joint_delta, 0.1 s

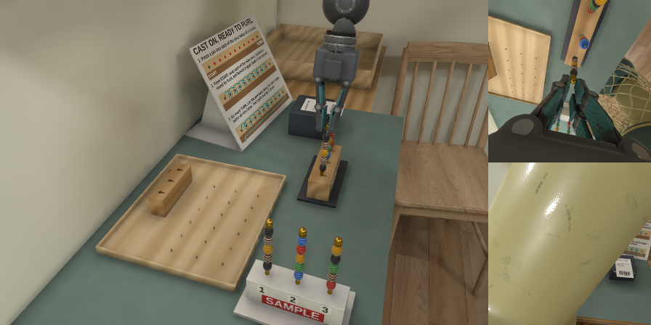R joints 155 28 7 118 -21 -41 -84, 627 -268 1006, -2 26 -97, -100 -9 0, 11. Torso joints 602. Base. Camera 454 513 1443, 35 -75 -57, -91 -42 0

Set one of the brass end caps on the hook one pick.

R503500500500501497500489 B500500500
